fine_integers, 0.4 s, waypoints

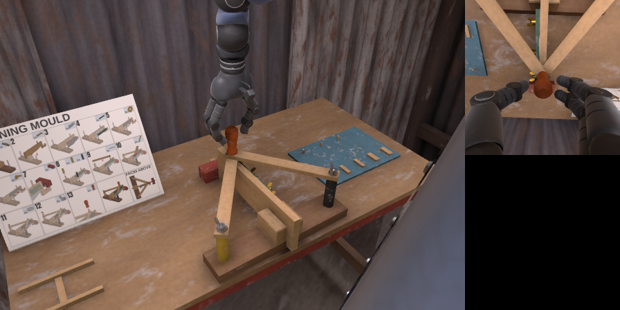R 787 -247 1029, 4 1 -100, 9 100 1, 50, tips 0 -37 177, 15 36 179, -15 35 178. Base. Camera 58 247 1593, 67 -45 -59, -58 -82 -3
78660,-24710,102905,1437,31011,190,5024,0,-3716,17695,1517,3591,17860,-1517,3525,17795,0,0,0

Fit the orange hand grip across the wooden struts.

77039,-24545,108403,1438,30999,194,7987,0,-5200,17674,1517,5040,17837,-1517,5100,17796,6,6,5
